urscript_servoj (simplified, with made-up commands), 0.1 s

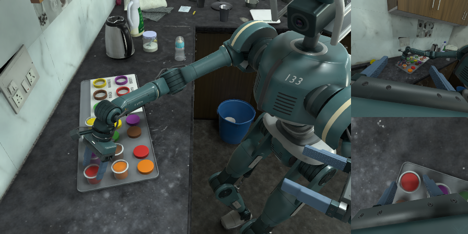R joints 67 12 -49 53 -134 75 8, 695 -119 916, 43 15 -89, 34 -94 0, 69. L joints 19 48 42 118 -57 86 -30, 346 316 1240, 47 -88 -7, -88 -45 -16, 110. Torso joints 386. Base. Camera 682 512 1652, -30 -68 -67, -91 42 -1
right: servoj([1.1701, 0.2058, -0.8535, 0.9201, -2.3446, 1.3068, 0.1434])
right: rq_move(95)
left: servoj([0.3331, 0.8440, 0.7341, 2.0597, -0.9947, 1.4987, -0.5225])
left: rq_move(0)
set_torso([0.386])
set_base([0.000, 0.000, 0.0000])

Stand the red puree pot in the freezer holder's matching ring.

right: servoj([1.1672, 0.1929, -0.8591, 0.8886, -2.3482, 1.2808, 0.1348])
set_base([0.000, 0.000, -0.0002])
